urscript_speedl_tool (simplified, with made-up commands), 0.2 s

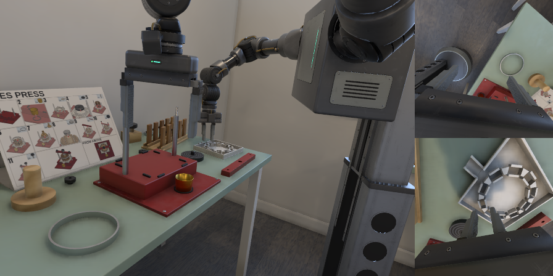R 34 351 1249, 5 98 -17, 96 0 29, 28. L -73 118 475, 0 100 0, -97 0 25, 110. Base. Camera 1174, 2 27 96, 100 -9 0

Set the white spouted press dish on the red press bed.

right: speedl(in_tool([0.019, -0.003, 0.068, 0.00, 0.00, 0.00]), a=5)
right: rq_move(191)
left: speedl(in_tool([0.000, 0.000, 0.000, 0.00, 0.00, 0.00]), a=5)
left: rq_move(0)
set_base([0.000, 0.000, 0.00])
